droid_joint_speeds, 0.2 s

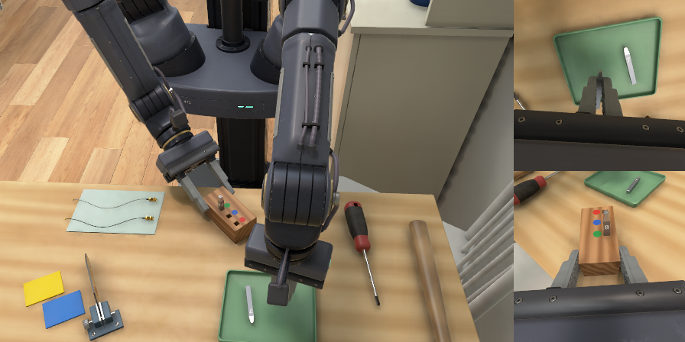R joints -15 56 -2 124 156 48 -17, 463 42 32, 58 64 -50, 74 -67 0, 49. L joints -12 66 -25 47 4 70 168, 656 183 58, -1 -3 -100, -20 -98 3, 7. Torso joints 488. Camera 1001 182 667, -69 -8 -71, -12 99 0

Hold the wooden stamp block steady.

[0.00, 0.00, 0.00, 0.00, 0.00, 0.00, 0.00, 0.64, -0.14, -0.65, 0.15, 1.23, 0.08, -1.15, -0.34, 1.00, 0.000]
